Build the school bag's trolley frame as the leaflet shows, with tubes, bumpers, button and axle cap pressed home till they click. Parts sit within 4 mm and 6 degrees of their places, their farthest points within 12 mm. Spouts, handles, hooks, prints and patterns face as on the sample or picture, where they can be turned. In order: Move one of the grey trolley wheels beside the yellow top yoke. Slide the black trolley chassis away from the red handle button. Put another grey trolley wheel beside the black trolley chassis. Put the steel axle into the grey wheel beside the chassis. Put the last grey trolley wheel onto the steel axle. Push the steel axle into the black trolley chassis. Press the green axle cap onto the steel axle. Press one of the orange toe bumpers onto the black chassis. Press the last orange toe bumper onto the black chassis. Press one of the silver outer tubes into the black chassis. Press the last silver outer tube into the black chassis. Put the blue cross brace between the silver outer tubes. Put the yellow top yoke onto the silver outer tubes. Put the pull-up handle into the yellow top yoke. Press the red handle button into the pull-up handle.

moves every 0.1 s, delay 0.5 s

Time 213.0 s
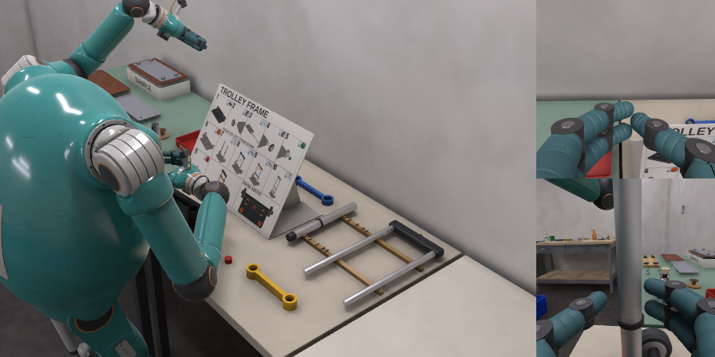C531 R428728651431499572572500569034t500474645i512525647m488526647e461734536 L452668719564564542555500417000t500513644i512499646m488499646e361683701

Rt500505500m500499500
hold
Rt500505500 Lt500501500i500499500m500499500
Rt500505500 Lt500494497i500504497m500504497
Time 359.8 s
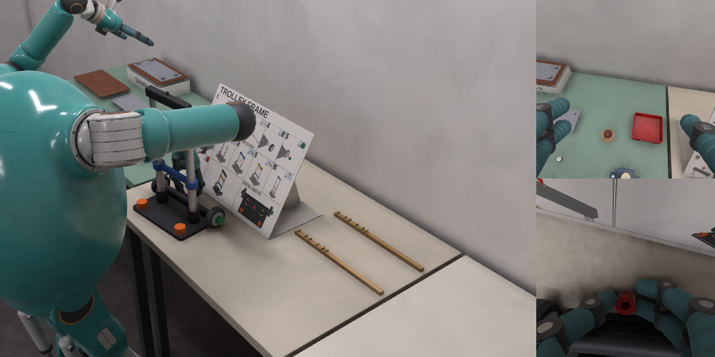C531 R443759661494600496580502441017t500483646i512518646m488516647e482673605 L403668733554564554570500429105t500562646i512440646m488440646e320684699

R500495500t500504499i500503502m500490497
R501489500t500502499i500505502m500491497
R501483501t500501500i500505502m500493498
R501479501t500499500i500505501m500494498
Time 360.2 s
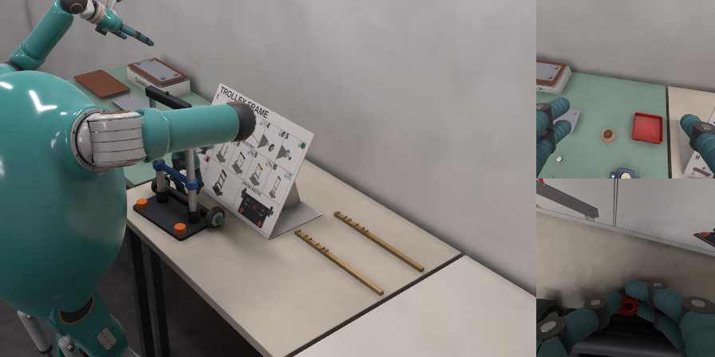C531 R442759661494600496580503441005t500489643i512507643m488515647e482673605 L403668733555564554570500429105t500562646i512440646m488440646e320684699

R501478501i500504501m500495498
R501480501i500503501m500496499
R500488501m500495499
R500496500t500505498i500499499m500494498
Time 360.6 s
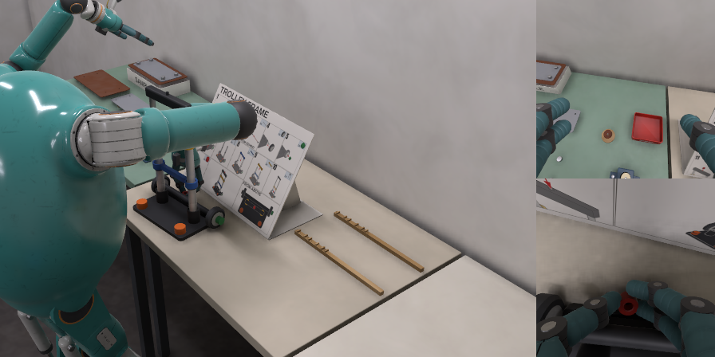C531 R443756660494600496580502440008t500487644i512509644m488515647e483672605 L403668733555564554570500429105t500562646i512440646m488440646e320684699

Rt500508498i500496499m500492497
Rt500507498i500497499
Rt500506498
R503493501t500503499i500501500m500494498
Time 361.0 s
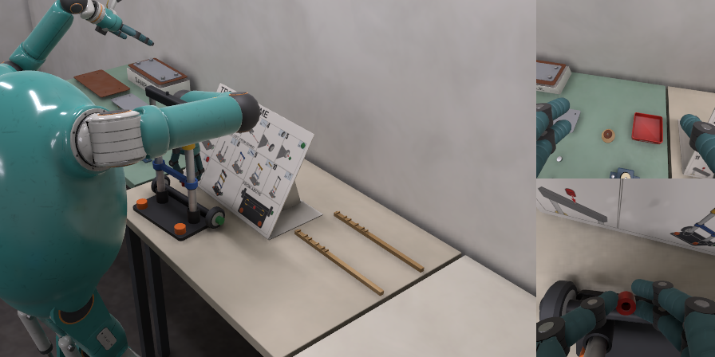C531 R443747661494600496580503441012t500485645i512514646m488514647e485667604 L403667733555564554570500429105t500562646i512440646m488440646e320684699

R506482501t500501500i500502501
R508474502i500503501m500495499
R508472502t500501500m500496499e504480498
R508472502t500501500i500502501
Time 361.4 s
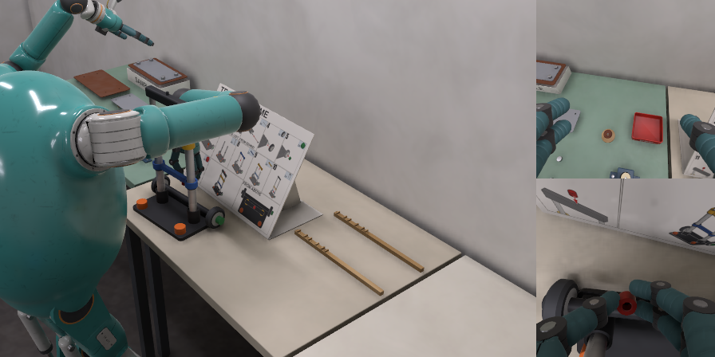C531 R443746661494600496580503441009t500486645i512511645m488514647e485666604 L403668733554564554570500429105t500562646i512440646m488440646e320684699

R509472502m500497499
R511473498i500502501
R515473494t500501499
R520478487i500501500
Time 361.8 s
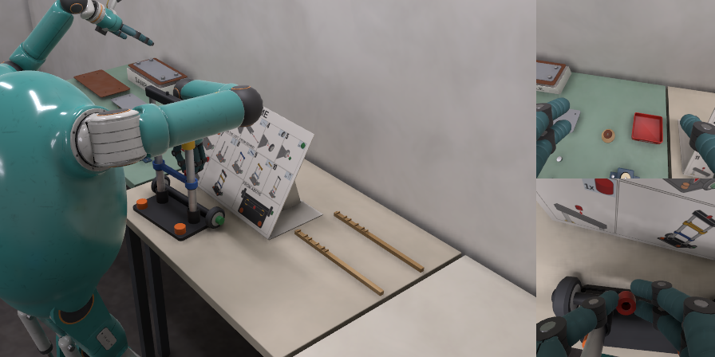C531 R446738662494600496580503441012t500485645i512513646m488514647e486662603 L403667733555564554570500429105t500562646i512440646m488440646e320684699

R524486479m500498499
R527494474
R529499471t500501500
R529500469t500502500m500497499e517494466
